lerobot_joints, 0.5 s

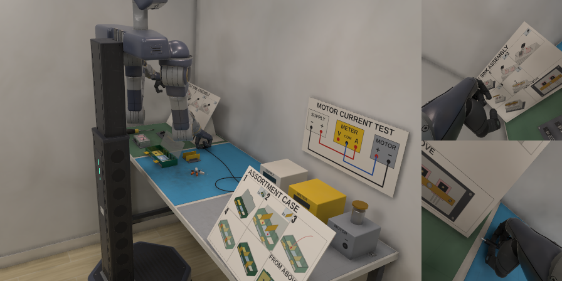R joints -47 26 -11 53 -30 -62 70, 444 134 -5, 1 1 -100, 100 -3 1, 0, tips 17 36 104, 19 56 107, 7 44 70, -10 40 62, -21 39 56. L joints 62 9 -1 123 38 -90 -51, 360 444 262, 26 22 -94, -97 4 -26, 12, tips 17 -28 106, 17 -66 108, 6 -43 74, -10 -41 66, -22 -39 59. Torso joints 698. Base. Camera -605 -1493 811, 52 77 -36, 84 -54 4
{"right_j1.pos": -46.9, "right_j2.pos": 26.3, "right_j3.pos": -11.1, "right_j4.pos": 53.2, "right_j5.pos": -30.4, "right_j6.pos": -61.8, "right_j7.pos": 70.3, "right_grip.pos": 0, "right_thumb_x.pos": 17.3, "right_thumb_y.pos": 36.4, "right_thumb_z.pos": 104.5, "right_index_x.pos": 18.9, "right_index_y.pos": 56.2, "right_index_z.pos": 106.7, "right_middle_x.pos": 6.5, "right_middle_y.pos": 44.0, "right_middle_z.pos": 69.6, "right_ring_x.pos": -9.6, "right_ring_y.pos": 40.2, "right_ring_z.pos": 61.7, "right_little_x.pos": -20.7, "right_little_y.pos": 38.9, "right_little_z.pos": 55.7, "left_j1.pos": 62.3, "left_j2.pos": 8.6, "left_j3.pos": -1.5, "left_j4.pos": 123.1, "left_j5.pos": 38.1, "left_j6.pos": -90.4, "left_j7.pos": -50.8, "left_grip.pos": 13, "left_thumb_x.pos": 16.9, "left_thumb_y.pos": -27.6, "left_thumb_z.pos": 106.2, "left_index_x.pos": 17.3, "left_index_y.pos": -66.2, "left_index_z.pos": 108.0, "left_middle_x.pos": 6.4, "left_middle_y.pos": -43.1, "left_middle_z.pos": 74.4, "left_ring_x.pos": -9.8, "left_ring_y.pos": -40.7, "left_ring_z.pos": 65.6, "left_little_x.pos": -21.5, "left_little_y.pos": -39.1, "left_little_z.pos": 59.2, "t1.pos": 698.3, "forward.pos": 0.0, "left.pos": 0.0, "turn_left.pos": 0.0}

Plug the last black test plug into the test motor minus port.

{"right_j1.pos": -46.3, "right_j2.pos": 25.1, "right_j3.pos": -10.9, "right_j4.pos": 57.7, "right_j5.pos": -29.6, "right_j6.pos": -64.4, "right_j7.pos": 67.7, "right_grip.pos": 0, "right_thumb_x.pos": 20.3, "right_thumb_y.pos": 55.4, "right_thumb_z.pos": 93.8, "right_index_x.pos": 22.8, "right_index_y.pos": 37.1, "right_index_z.pos": 94.6, "right_middle_x.pos": 6.6, "right_middle_y.pos": 44.0, "right_middle_z.pos": 63.7, "right_ring_x.pos": -9.5, "right_ring_y.pos": 41.0, "right_ring_z.pos": 57.1, "right_little_x.pos": -20.9, "right_little_y.pos": 40.0, "right_little_z.pos": 51.6, "left_j1.pos": 62.4, "left_j2.pos": 8.6, "left_j3.pos": -1.5, "left_j4.pos": 123.1, "left_j5.pos": 38.1, "left_j6.pos": -90.4, "left_j7.pos": -50.8, "left_grip.pos": 13, "left_thumb_x.pos": 17.3, "left_thumb_y.pos": -26.8, "left_thumb_z.pos": 106.9, "left_index_x.pos": 17.8, "left_index_y.pos": -66.8, "left_index_z.pos": 108.1, "left_middle_x.pos": 6.4, "left_middle_y.pos": -43.2, "left_middle_z.pos": 74.6, "left_ring_x.pos": -10.0, "left_ring_y.pos": -40.2, "left_ring_z.pos": 66.1, "left_little_x.pos": -21.1, "left_little_y.pos": -39.7, "left_little_z.pos": 58.6, "t1.pos": 698.3, "forward.pos": 0.0, "left.pos": 0.0, "turn_left.pos": 0.0}
